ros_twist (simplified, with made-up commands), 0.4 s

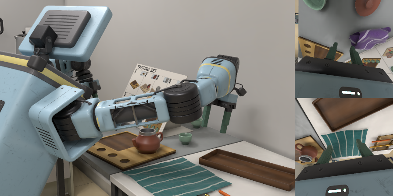R 506 -459 151, -25 3 -97, -13 -99 1, 75. L 489 170 97, 6 -33 -94, 98 20 -1, 40. Base. Camera -592 -1235 579, 69 68 -24, 70 -71 0

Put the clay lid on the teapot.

right_twist: {linear: {x: 0.000, y: 0.000, z: 0.000}, angular: {x: 0.00, y: 0.00, z: 0.00}}
right_gripper: {position: 0.075}
left_twist: {linear: {x: 0.026, y: 0.219, z: -0.025}, angular: {x: 0.01, y: -0.01, z: 0.15}}
left_gripper: {position: 0.040}
cmd_vel: {linear: {x: 0.000, y: 0.000}, angular: {z: 0.000}}
